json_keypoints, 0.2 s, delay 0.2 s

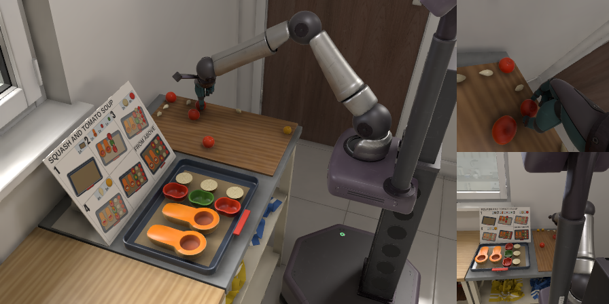R 681 -109 40, 0 0 -100, 50 -87 1, 23, tips 15 20 124, 15 72 125, 6 44 74, -10 40 66, -21 39 59. Base. Camera 33 1331 1080, 27 -73 -63, -93 -36 1
{"arm": {"points": [680.9, -108.0, 160.0, 670.5, -89.8, 39.9, 691.9, -127.2, 40.1], "thumb": [14.9, 19.7, 124.4], "index": [15.1, 72.1, 125.5], "middle": [6.2, 43.5, 73.6], "ring": [-9.6, 40.1, 65.9], "little": [-21.3, 38.8, 59.4]}, "base": [0.0, 0.0, 0.000]}

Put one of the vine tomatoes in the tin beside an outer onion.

{"arm": {"points": [680.4, -106.1, 174.9, 673.9, -94.8, 54.9, 687.4, -118.5, 55.0], "thumb": [14.9, 24.7, 123.4], "index": [15.1, 67.1, 124.5], "middle": [6.3, 43.6, 68.4], "ring": [-9.6, 40.1, 61.7], "little": [-21.3, 39.9, 55.7]}, "base": [0.0, -0.2, 0.000]}
